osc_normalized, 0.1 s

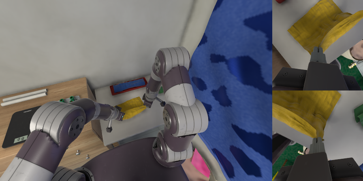R 367 -246 130, 9 0 -100, 70 -71 7, 2. L 364 -46 132, 29 -30 -91, -71 -70 0, 2. Base. Head -20 52. Camera 12 -27 828, 58 -21 -79, -34 -94 0

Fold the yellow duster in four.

[0.021, 0.004, -0.001, 0.000, 0.001, 0.006, 1.00, 0.022, 0.004, 0.000, 0.000, 0.008, 0.008, 1.00, 0.000, 0.000, 0.000, 0.000, 0.000]
